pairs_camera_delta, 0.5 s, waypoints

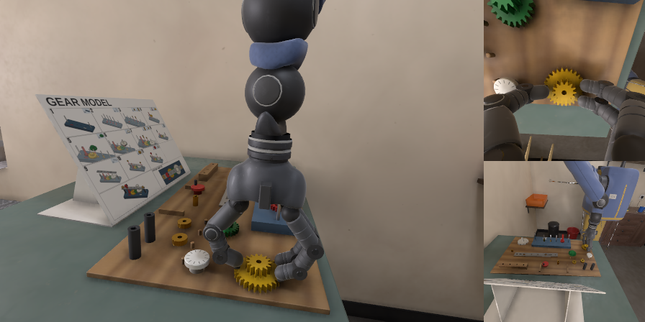R 26 167 370, -6 97 24, 99 9 -11, 48, tips 0 -36 159, 15 35 160, -15 34 160. Base. Camera 272, 6 -97 -24

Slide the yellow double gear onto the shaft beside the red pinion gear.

position x=+0 y=+0 z=+0 grip=-16 thumb thumb_x=+0 thumb_y=+9 thumb_z=+0 index index_x=+0 index_y=-8 index_z=+0 middle middle_x=+0 middle_y=-8 middle_z=+0 | base forward=+0 left=+0 turn_left=+0.0
